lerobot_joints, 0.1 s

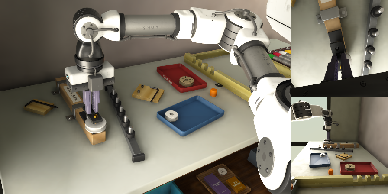R joints 34 103 -86 107 -77 90 -107, 689 166 90, 1 0 -100, -1 -100 0, 9. Torso joints 589. Camera 110 376 505, 71 -47 -52, -51 -86 6
{"j1.pos": 34.4, "j2.pos": 103.4, "j3.pos": -86.0, "j4.pos": 107.0, "j5.pos": -76.6, "j6.pos": 89.6, "j7.pos": -106.5, "grip.pos": 8, "t1.pos": 589.3}

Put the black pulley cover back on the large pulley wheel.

{"j1.pos": 34.5, "j2.pos": 103.1, "j3.pos": -86.5, "j4.pos": 107.1, "j5.pos": -77.1, "j6.pos": 89.2, "j7.pos": -106.5, "grip.pos": 6, "t1.pos": 589.3}
